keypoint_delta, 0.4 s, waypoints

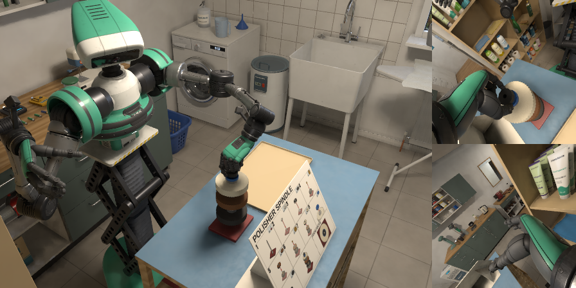R -360 558 683, 95 32 -3, -4 3 -100, 96, tips 15 -12 123, 21 106 124, 4 106 125, -13 107 122, -28 104 102. L 41 808 972, 0 100 0, 84 0 55, 22, tips 17 -21 124, 15 -72 125, 7 -45 63, -10 -42 56, -22 -42 51. Base. Camera 1076, -1 58 81, 100 2 0

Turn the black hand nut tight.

R501499501500501500500501500 L501500501488501492511500509t497491498i502513498m500500500r500500500l500500500 B500500500
